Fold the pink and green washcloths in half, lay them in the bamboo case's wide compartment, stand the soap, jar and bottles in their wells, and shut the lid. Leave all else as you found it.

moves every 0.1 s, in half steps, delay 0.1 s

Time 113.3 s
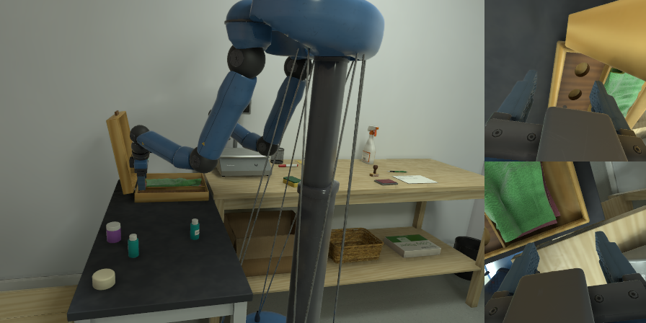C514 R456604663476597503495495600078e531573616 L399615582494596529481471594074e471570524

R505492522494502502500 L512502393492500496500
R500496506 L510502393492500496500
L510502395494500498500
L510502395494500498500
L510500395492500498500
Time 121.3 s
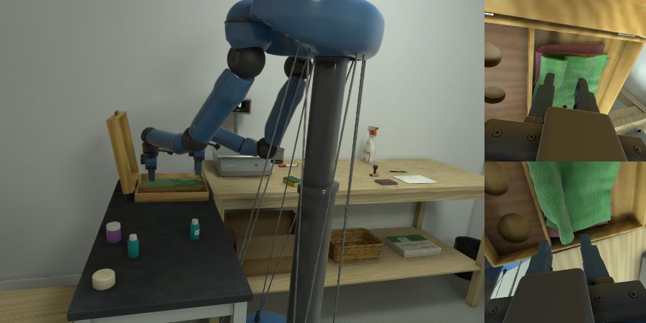C514 R452614632496598517480482596040e530574604 L399621624492593537481462591030e460556546

R502502496514500503500 L503510488
R502506494524500505500
R502506494530500506500 L500502498
R502508496532500506500
R502508496534500506500 L500500500
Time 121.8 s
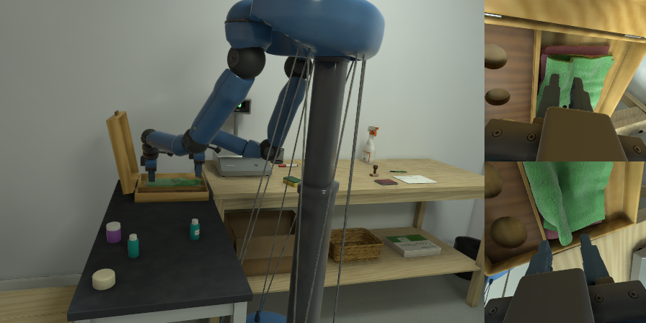C514 R452615631493594533481466592040e534575601 L399622622492593537481462591018e460557545

R502508496533500508500 L502504494
R500510498531500508500 L503512488498500500500
R500514500522500505500 L503514484
R500518502512500501500 L503516486
R500520506 L502522498
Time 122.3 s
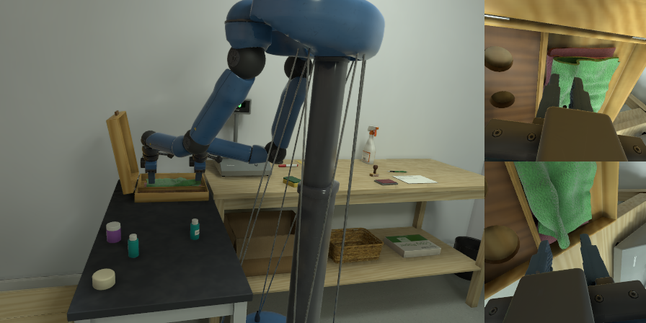C514 R452618630488580559484440578040e539576598 L399625620492593536481463591018e461558544

R499518510 L498528508
R499516512 L497526512
R497514512 L499522510
R498508506
R500502500 L502502500
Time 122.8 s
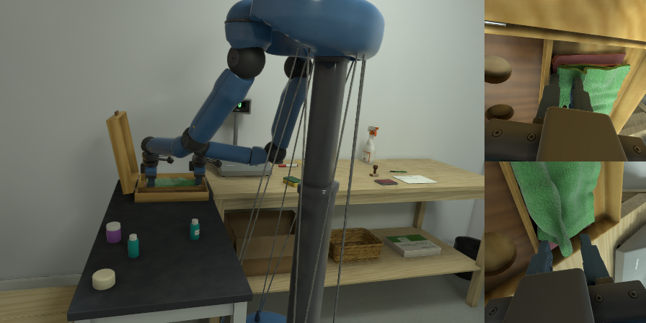C514 R452623633488579560484439577040e539576598 L399631621492593536481463591018e459556546

hold
hold
R500500500500500500460 L500502500500500500491
R500500502 L500502500500500498491
L500500500500500498491
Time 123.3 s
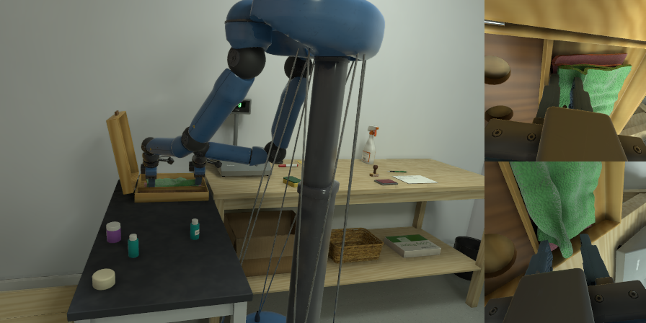C514 R452623633488579560484439577040e539576598 L399632621492593536481463591018e459556546

L500500500500500500492
hold
L500498500500500500495
hold
hold
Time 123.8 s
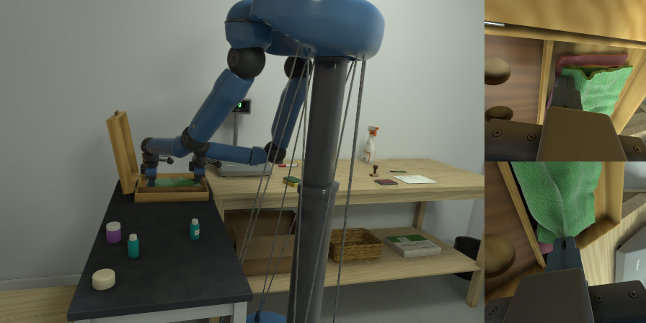C514 R452623633488579560484439577004e539576598 L399632621493593536481463591000e459556547

L500500500
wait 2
R494484508498500500500 L498500506
R489468517494500498500 L497500514
R482454527490500499500 L497500518
R474446536488500497500 L497498516
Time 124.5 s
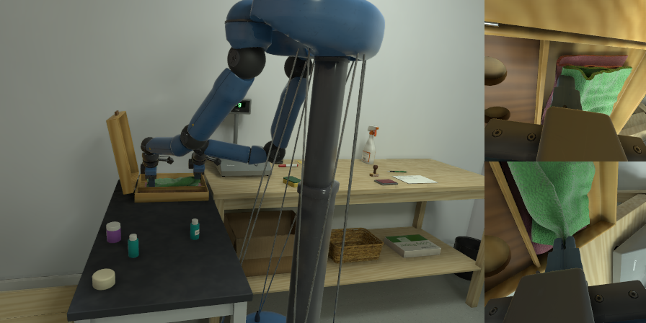C514 R450620635488580558484440579004e537576599 L399632623493593536481463591000e458554548

R466444540486500497500 L499480512498500500500
R462448540486500497500 L502464506496500500500
R458450540488500497500 L506456498496500500500
R458454538488500499500 L510456493496500498500
R466462532490500499500 L508466494
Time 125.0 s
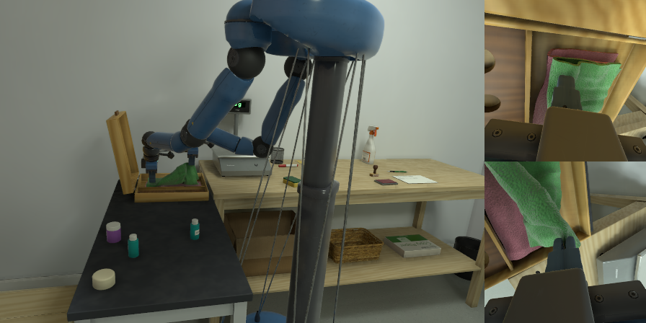C514 R441605645490587548482451585004e524572604 L399625625493594534481465592000e458554549

R475472523492500498500 L506478496
R487486513 L504490498
hold
hold
hold
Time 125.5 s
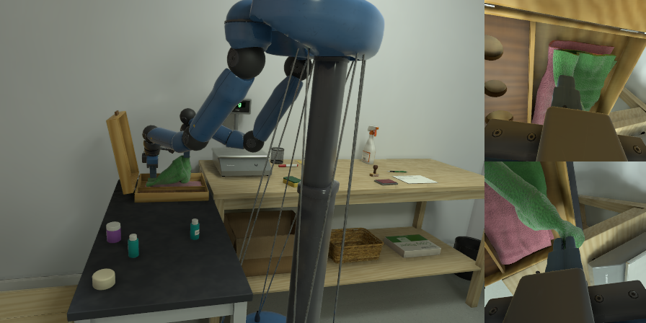C514 R435599651491590543482456588004e515568608 L400620624493594533480466592000e460555548

R500498500
hold
hold
hold
hold
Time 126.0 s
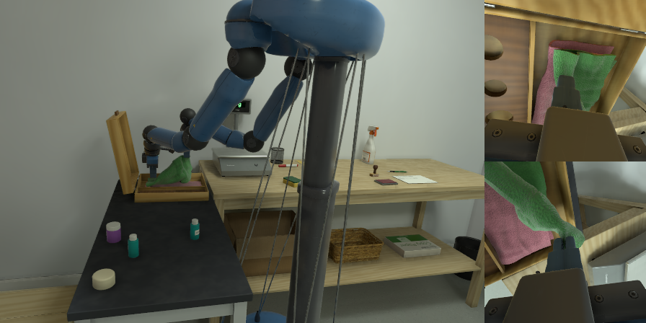C514 R435599651491590543482456588004e515568608 L400620624493594533480466592000e460555548

hold
hold
hold
R490488505
R479478511502500500500
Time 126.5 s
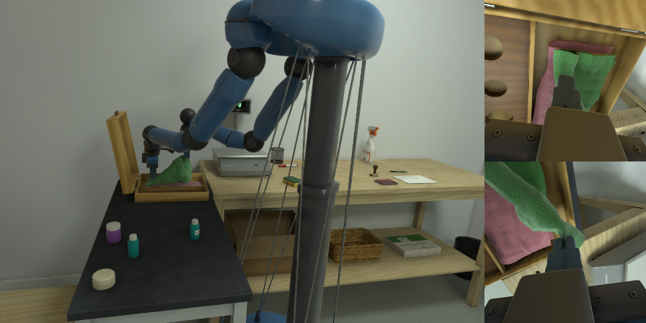C514 R435599651491590543482456588004e515568608 L400620624493594533480466592000e460555548

R469468516
R465464518502500500500
R469466516502500502500
R475472511502500502500
R486484507
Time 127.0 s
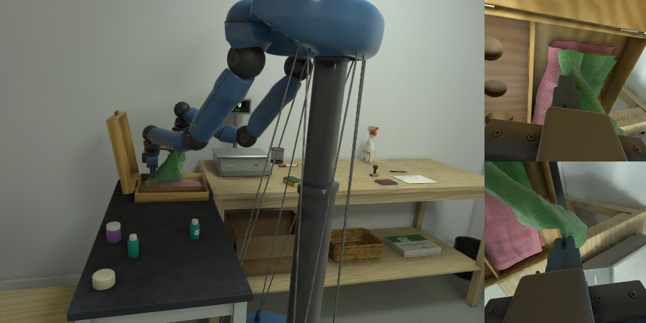C514 R427591655491589545482454587004e507563611 L400620624493594533480466592000e460555548

hold
hold
hold
hold
hold
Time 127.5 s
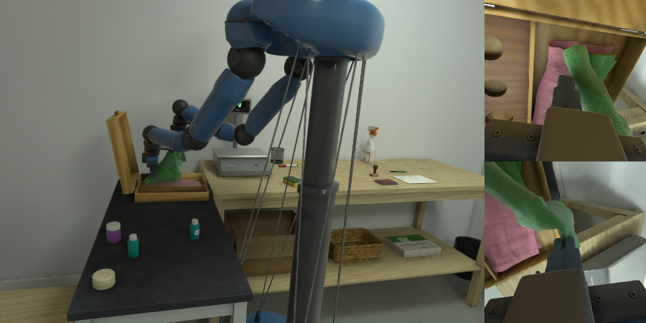C514 R425589656491589545482454587004e505561611 L400620624493594533480466592000e460555548

hold
hold
hold
hold
hold
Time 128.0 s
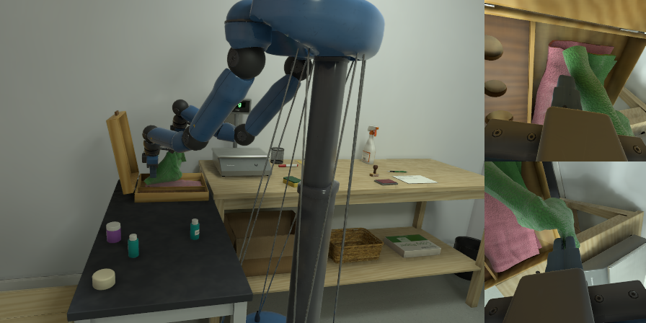C514 R425589656491589545482454587004e505561611 L400620624493594533480466592000e460555548

hold
hold
hold
hold
hold
L502498498506496500540
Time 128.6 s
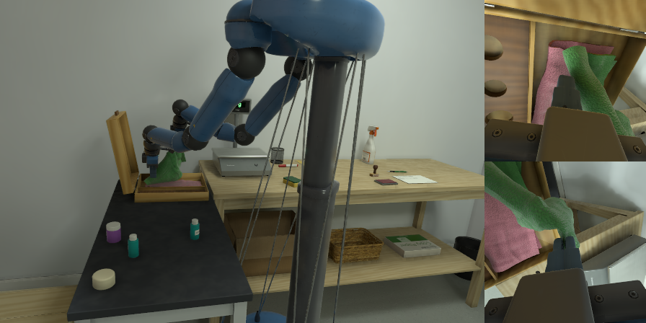C514 R425589656491589545482454587004e505561611 L400620624493594533480466592000e460555548

L502498496512494499540
L504498492518490497540
L503494488524486495540
L501494486526484495528
L499496488528484494500
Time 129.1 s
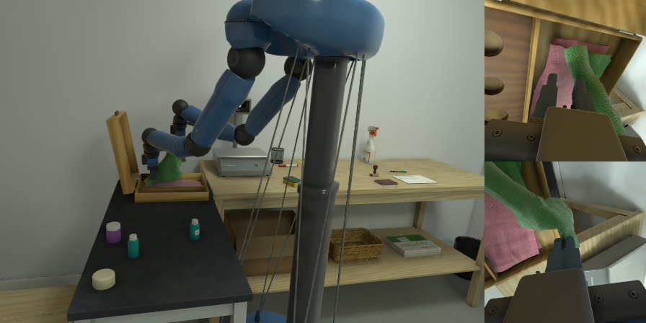C514 R425589656491589545482454587004e505561611 L401619623492589545473455585030e463561542

L494500492528484496500
R500498500 L490504495528484496500
L488506501528486494500
L486506505526486495500
L488504505520488497500
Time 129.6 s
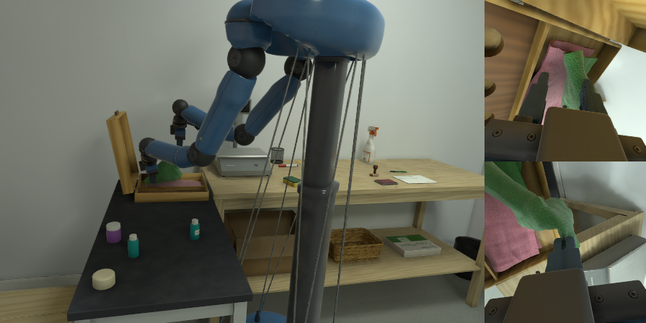C514 R425589656491589545482454587004e505561611 L399619621488575565459437565044e468567533

L492502504514492499500
L496502502508496500500
hold
hold
L499510510
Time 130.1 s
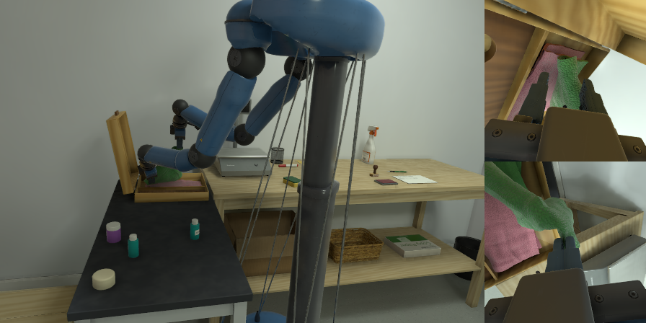C514 R425589656491589545482454587004e505561611 L397620622485567573453430555044e468567531

L495520522
L494524528
L495522526
L499512516
hold
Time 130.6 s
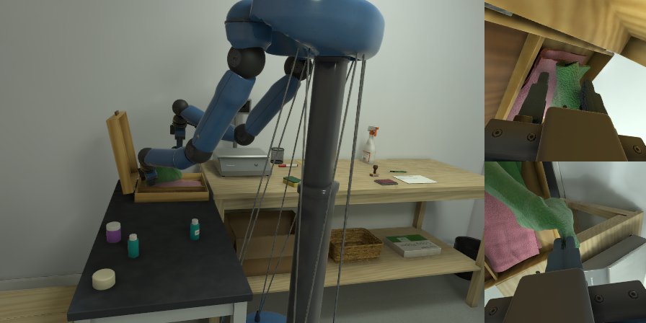C514 R425589656491589545482454587004e505561611 L396625627485567572453430555044e464564536

hold
R502498498
hold
hold
L500500500500500500460
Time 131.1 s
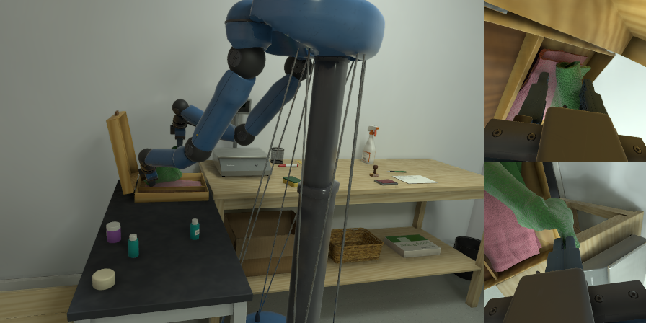C514 R425589656490589545482454587004e505561611 L396626628485567572454430555044e464563537

L500500500500500500460
L500500500500500500460
hold
L500498498500500500463
hold
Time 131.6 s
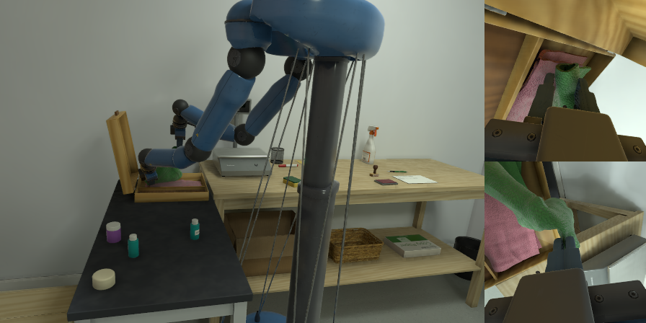C514 R425589656491589545482454587004e505561611 L396626628485567572454430555023e463563537

hold
hold
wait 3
R502498500 L500498502
R508498502 L498484508496502502500
R514500505 L495466516492506504500
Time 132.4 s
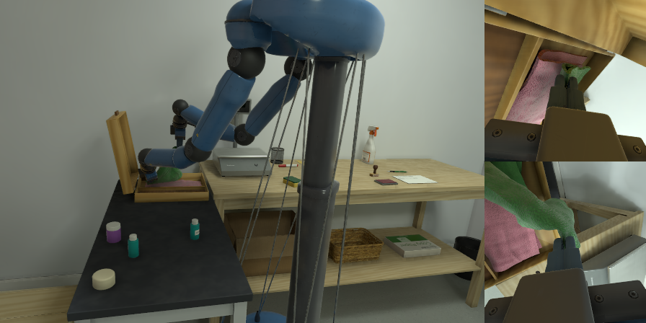C514 R425589656491589545482454587004e505561611 L395626628485567573454430555005e463563537

R522500507 L493448524486508505500
R526500507 L494436532482512505500
R531500508498500498500 L494432534480514505500
R533500510 L492432537480514505500
R533500510498500500500 L490434539480514505500
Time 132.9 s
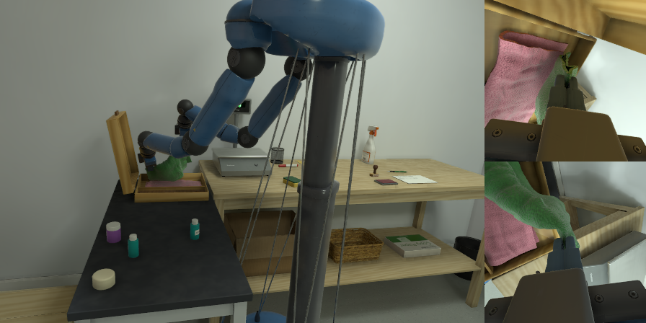C514 R431589658491589545482454587004e509564611 L394611635488576564462436567004e460558544

R533500508498500500500 L490436539478514507500
R535500510 L490438541476516507500
R537500510498500498500 L490442541476516507500
R533500508 L492452537480514505500
R524500507498500500500 L493464526484510505500
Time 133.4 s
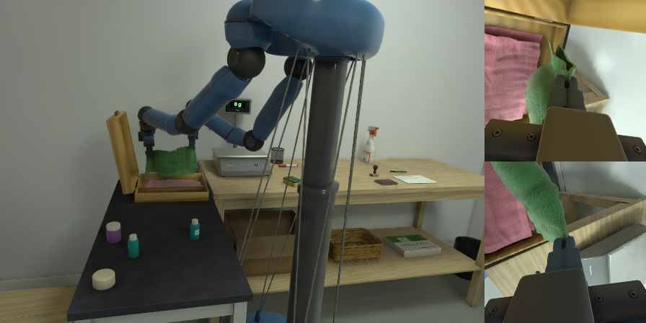C514 R441589661491590544482455588004e516568612 L391594646491587549476450583004e451540559

R512500503498500500500 L497480512490506503500
R504500500
hold
L500500498
hold
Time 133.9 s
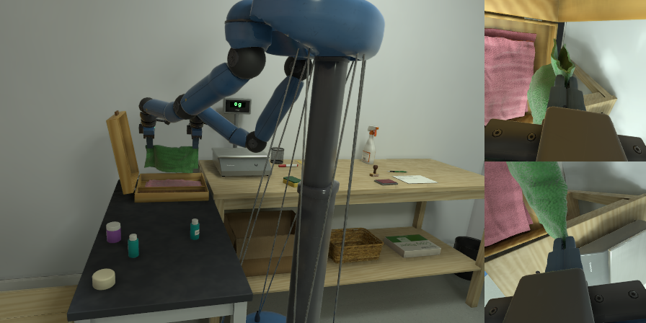C514 R444590662491590543481456588004e518569612 L390589650491590543481456588004e448530565

hold
hold
hold
hold
hold
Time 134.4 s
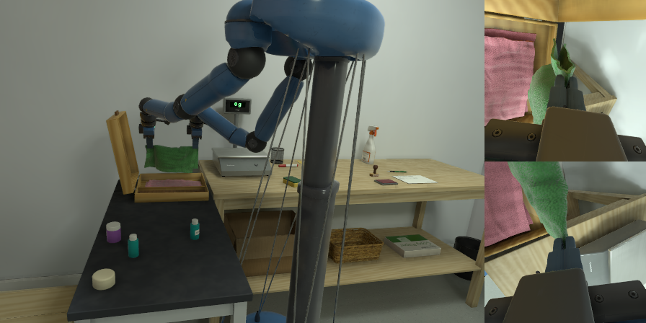C514 R444590662491590543481456588004e518569612 L390590650491590543481456588004e448530565

hold
hold
hold
hold
hold
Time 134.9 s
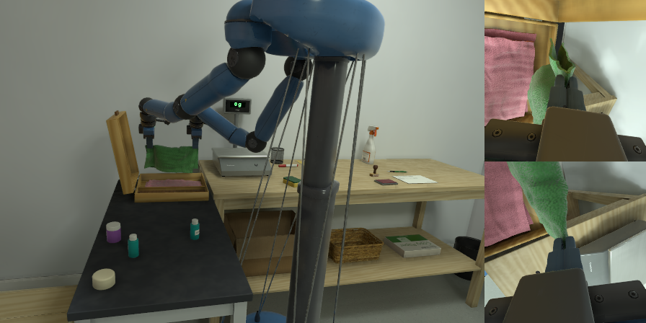C514 R444590661491590543481456588004e518569612 L390590650491590543481456588004e448530565

hold
hold
hold
hold
hold
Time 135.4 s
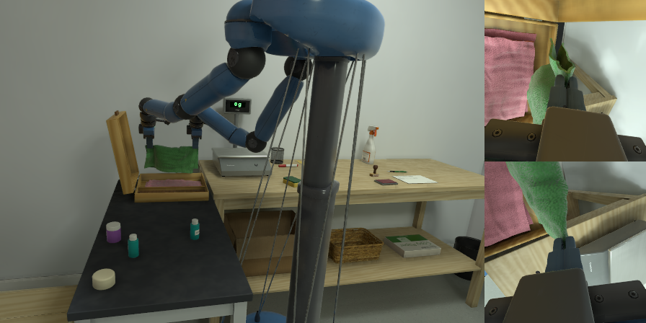C514 R444590661491590543481456588004e518569612 L390590650491590543481456588004e448530565

hold
hold
R502516496504500502500 L502516496504500502500
R502536492510500501500 L501536490510500503500
R505552480510500501500 L503552480
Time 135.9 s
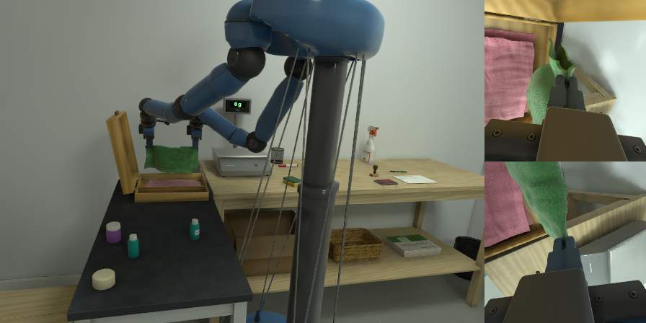C514 R444591661491589544482455587004e519569611 L390591650491589544481455587004e449531564

R508558467 L506558470
R509552453488500499500 L511552455490502499500
R513542445476500495500 L513542445480502495500
R513542441476500495500 L513542441478500495500
R513550441484500497500 L513550439482500497500
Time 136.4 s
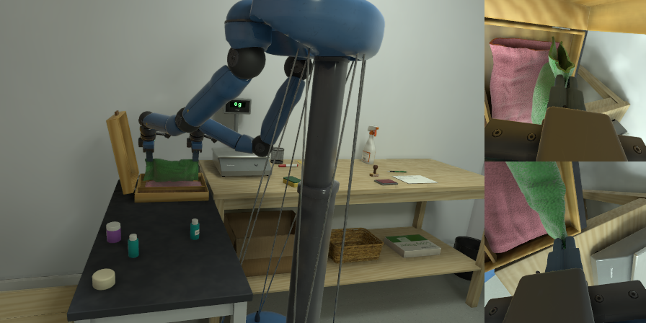C514 R446605651492591540481459589004e526572607 L392605640492591541481458589004e451541558

R513556445 L513556445492500498500
R511560451502500500500 L511560453502500500500
R508560461 L510560461504500502500
R506556470502500500500 L506558468504500502500
R505546480 L503546480
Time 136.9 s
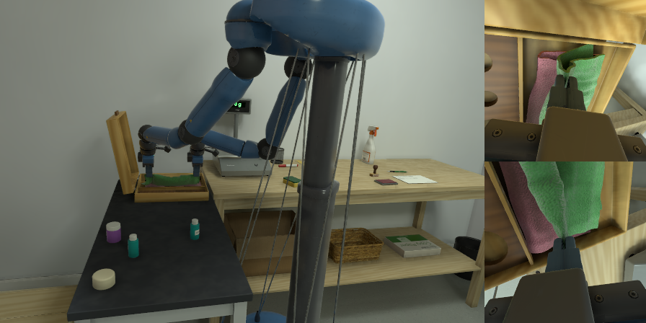C514 R449621637493593536481464591004e532574603 L395621626492593536481464591004e456551550

R503534488 L503534490
R502518496 L502516496
hold
L500500498
hold
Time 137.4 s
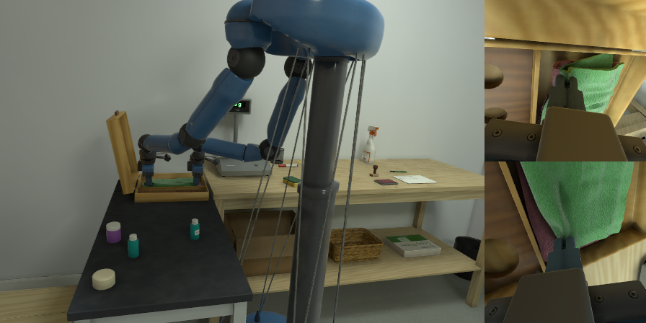C514 R450629634493593536481463591004e533575602 L396629623492593537481462591004e456553548

R500498500502500502512 L500500500500500500511
hold
R500500500
hold
hold
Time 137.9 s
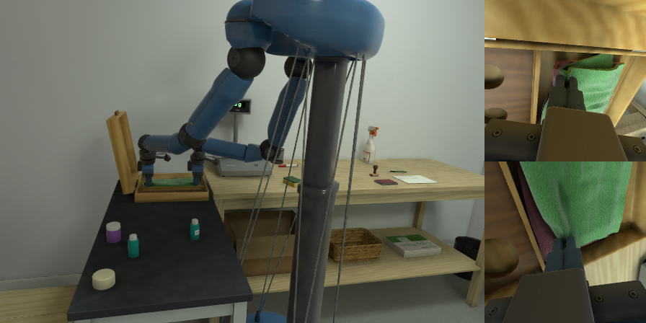C514 R450629634492593537481462591012e534575602 L395629623492593537481462591004e456553548

hold
hold
hold
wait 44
R500480498494500502540 L502478498500500500540
R500456500490502505540 L502456492500500500540
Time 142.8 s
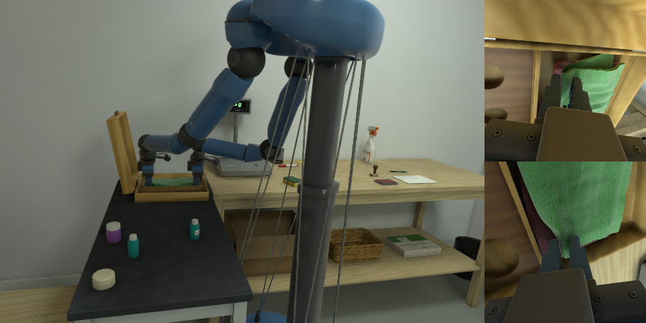C514 R450628634492593536481463591016e534575602 L396628623492593537481462591015e456553548

R503434510484504507540 L504444468498500500540
R505422524480506509540 L507442440496500498540
R511432547479506511540 L509460415494500498540
R516450569479506511538 L510484401494500498535
R519464581478506509500 L512498397494500498500
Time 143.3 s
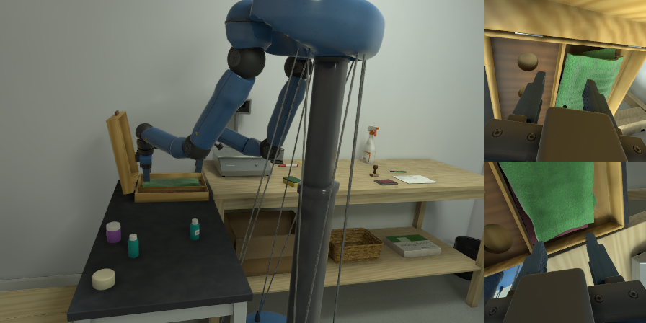C514 R452611642485597520488478597056e534575605 L397615607492594534481465592056e462562539

R519472587478506509500 L512502397492500498500
R519476589481508511500 L510502395492500496500
R519480583481508511500 L510502395494500496500
R516482567484504509500 L512502395494500498500
R511486547490502505500 L512502393492502498500
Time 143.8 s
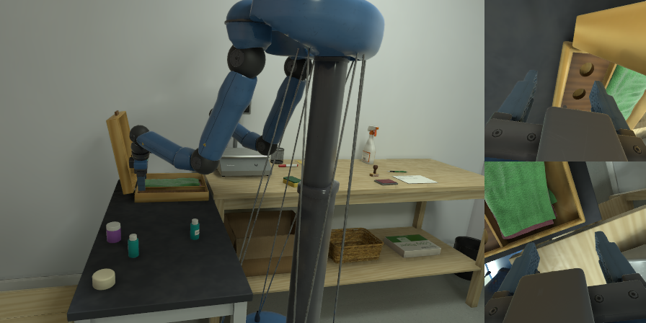C514 R457604665476597502496497600078e531573617 L400615579494596528480471594073e471570524

R505492522496502502500 L512502395492502498500
R502496506 L510502393494500498500
L510502393494500498500
R500500498 L510502395492500498500
L510502395492500498500
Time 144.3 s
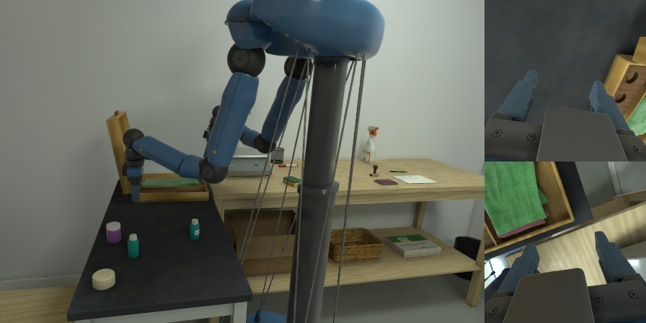C514 R458602670474597499497500600078e530571621 L403615550495597523480477595073e480575513

L512502395492500498500
L512502395492500498500
L510500397494500498500
L510500395494500498500
L510502395492500498500
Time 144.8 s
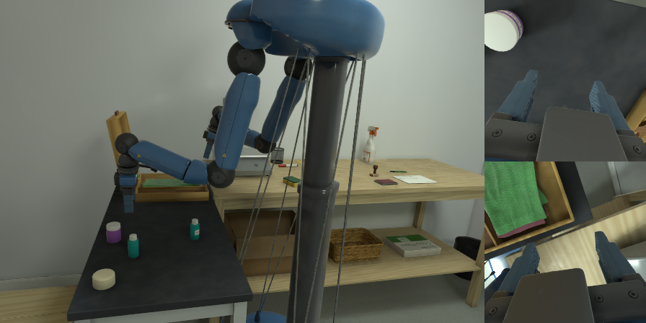C514 R458602670474597499497500600078e530571621 L406615521496598517480482596073e486576507

L510502395492500498500
L510500395492500498500
L510500395492500498500
L510502395492500498500
L510502395492500498500
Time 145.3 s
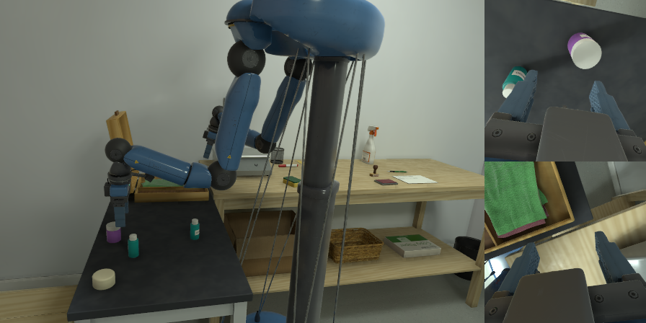C514 R458602670474597499497500600078e530571621 L409615492497599511480489597073e487577502

L510500395492500498500
L510500395494500498500
L510500393494500498500
L510500393492500498500
L508504397492500498500
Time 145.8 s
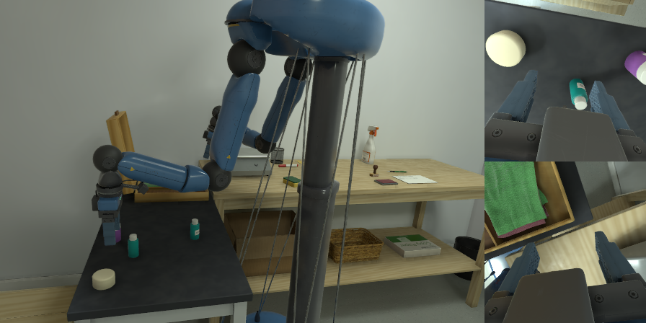C514 R458602670474597499497500600078e530571621 L412616463499600505480495598073e483575496

L508518401492500498500
L507534413494500498500
L505542446496500498500
L501542476
L500528494
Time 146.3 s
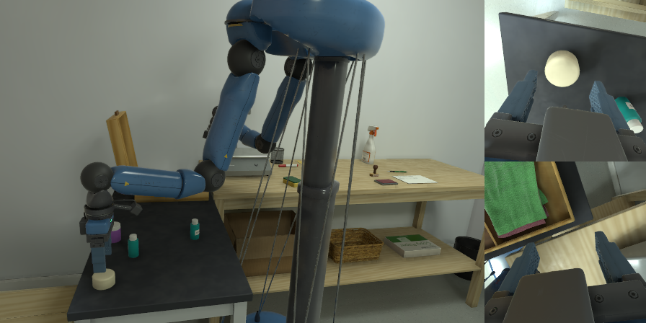C514 R458602670474597499497500600078e530571621 L414623442501600501480499598073e478573488

hold
hold
hold
L502516500498500502500
L504532500
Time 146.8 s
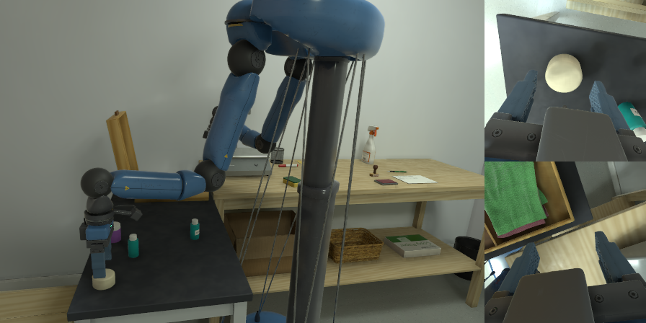C514 R458602670474597499497500600078e530571621 L414626441500600500480500598073e478573488

L504534500
L502528500
L500516500
hold
hold
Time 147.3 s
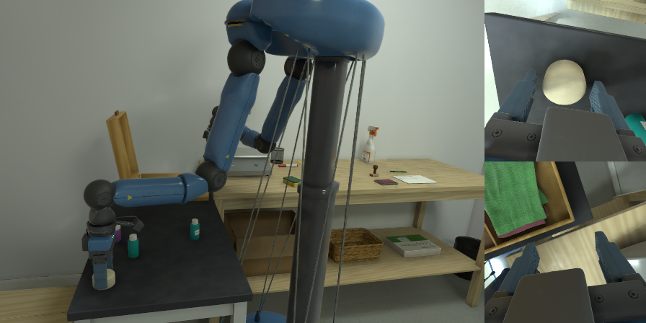C514 R458602670474597499497500600078e530571621 L415633441500600500480500598073e480574489

hold
L500500500500500500477
hold
hold
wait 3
L502486500
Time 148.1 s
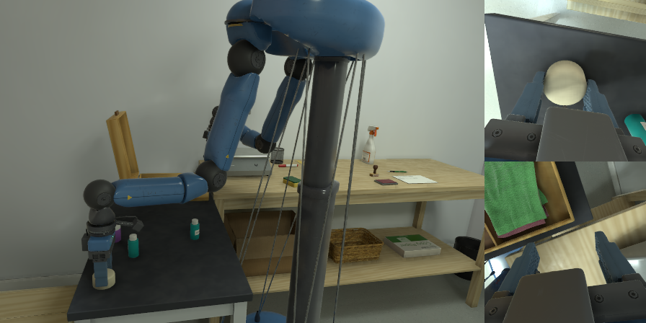C514 R458602670474597499497500600078e530571621 L415633441500600500480500598054e479574489

L502466500
L500440500
L500412504
L505404520500500500500
L510412543498500502500
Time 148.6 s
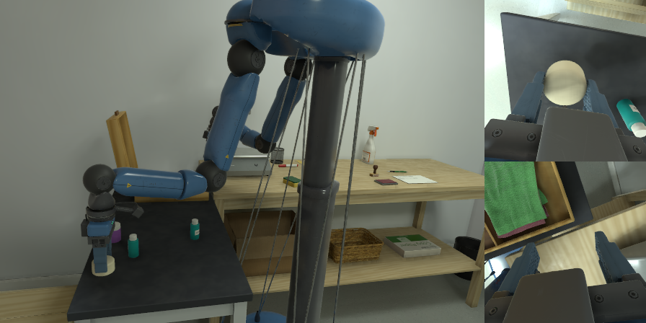C514 R458602670474597499497500600078e530571621 L415621442499600499480500598054e479573489

L516438569496500506500
L521468589495500510500
L524488601497500510500
L524496603
L524500603504500500500
